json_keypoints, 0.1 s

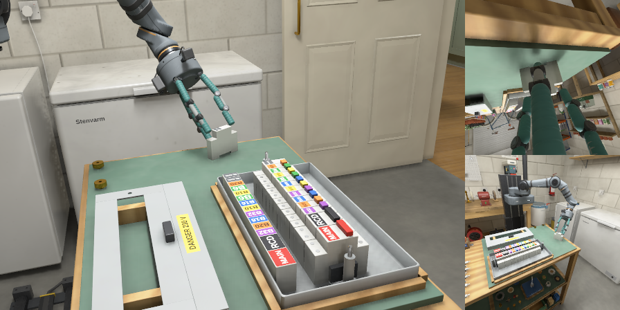R 631 177 72, 33 -64 -70, 62 70 -35, 65. Base. Camera 436 -789 428, 22 89 -40, 97 -26 -5
{"arm": {"points": [591.6, 253.2, 155.6, 604.5, 146.8, 86.8, 657.3, 206.9, 56.8]}, "base": [0.0, 0.0, 0.000]}

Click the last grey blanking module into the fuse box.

{"arm": {"points": [586.9, 262.7, 174.3, 598.5, 157.2, 103.9, 653.1, 216.5, 75.8]}}
